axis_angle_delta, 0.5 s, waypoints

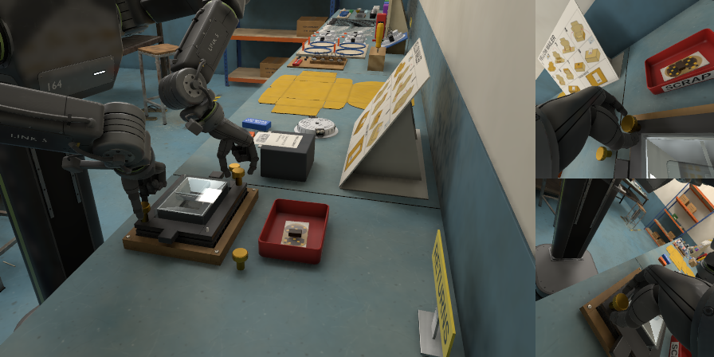R 422 -151 77, 0 0 -100, -56 83 0, 21, tips 13 16 104, 12 63 105, 6 36 62, -8 33 56, -18 33 50. L 499 47 75, 0 0 -100, -71 -71 0, 21, tips 12 -16 104, 13 -63 105, 5 -36 62, -8 -34 56, -18 -33 50. Base. Camera 929 -600 473, -43 77 -47, 87 49 -1

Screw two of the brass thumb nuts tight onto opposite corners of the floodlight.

right position: -0.1 0.1 0.0; rotation: 0.01 0.01 1.00 10.0; gripper: 2.2; thumb: 0.0 0.0 0.0; index: 0.0 0.0 0.0; middle: 0.0 0.0 0.0; ring: 0.0 0.0 0.0; little: 0.1 0.0 -0.1
left position: 0.0 0.0 0.2; rotation: 0.02 0.00 1.00 10.2; gripper: 2.1; thumb: 0.0 0.0 0.0; index: 0.0 0.0 0.0; middle: 0.0 0.0 0.0; ring: 0.0 0.0 -0.1; little: 0.0 0.0 0.0
base: 0.0 0.0 0.0
